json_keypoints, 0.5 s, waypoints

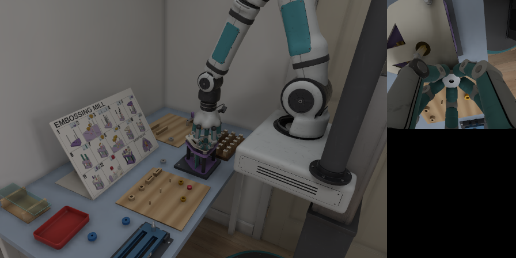R 375 -4 148, 0 0 -100, -45 89 0, 20, tips 0 -18 146, 17 -6 147, 11 14 146, -10 15 146, -18 -5 146. Base. Camera -65 792 686, 47 -75 -46, -83 -55 5
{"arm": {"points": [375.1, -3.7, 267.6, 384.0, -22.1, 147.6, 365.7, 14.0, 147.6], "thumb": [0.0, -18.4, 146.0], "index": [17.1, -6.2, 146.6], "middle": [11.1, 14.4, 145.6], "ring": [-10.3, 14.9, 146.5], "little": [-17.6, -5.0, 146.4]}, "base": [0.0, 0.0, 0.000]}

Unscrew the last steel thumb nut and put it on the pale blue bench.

{"arm": {"points": [375.3, -3.9, 267.2, 387.4, -7.8, 147.2, 362.7, -1.3, 147.2], "thumb": [0.0, -8.2, 140.7], "index": [1.1, -1.8, 138.3], "middle": [3.5, 3.9, 139.3], "ring": [-1.2, 1.5, 137.9], "little": [-1.6, -1.0, 137.4]}}
